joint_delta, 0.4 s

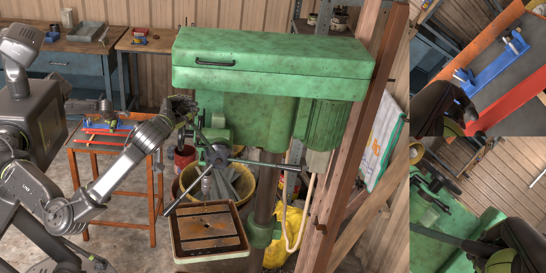R joints 76 38 -32 80 -63 65 50, 593 -130 1330, 82 58 -2, -57 81 -13, 0, tips 16 56 119, 25 58 125, 5 39 120, -11 44 119, -27 50 109. L joints -48 34 37 115 11 -82 79, 140 597 786, -9 1 -100, -2 -100 -1, 7, tips 17 -31 107, 18 -62 108, 7 -45 63, -10 -43 56, -22 -42 51. Torso joints 447. Base. Camera 634 -1088 1864, -1 84 -54, 100 4 4

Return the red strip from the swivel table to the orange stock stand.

R497503505491506511488500t504517490i495479491m500499500r500499499l499500500 L500500500503499497501493t500495497i501507496m500500500r500500500l500500500 B500500500
